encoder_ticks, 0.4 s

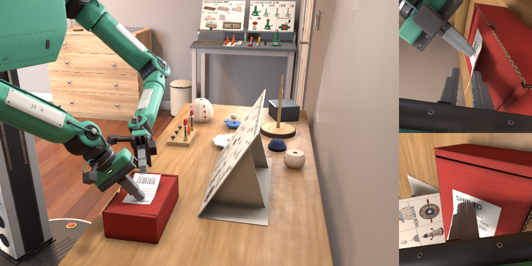R joints 82 28 -123 88 39 -25 -28, 669 -86 93, 48 37 -79, -63 -49 -61, 0. L joints 37 32 -77 92 -60 -14 13, 611 -5 118, 67 -72 -20, -8 19 -98, 19. Torso joints 747. Base. Camera 1270 -700 615, -52 77 -38, 83 56 0
2976,2367,650,3054,2494,1762,1732,0,2465,2411,1174,3090,1371,1891,2193,19,747,0,0,2048

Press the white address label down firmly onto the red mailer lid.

2988,2368,643,3064,2510,1758,1728,0,2684,2538,933,3265,1746,1777,2012,70,744,0,0,2048
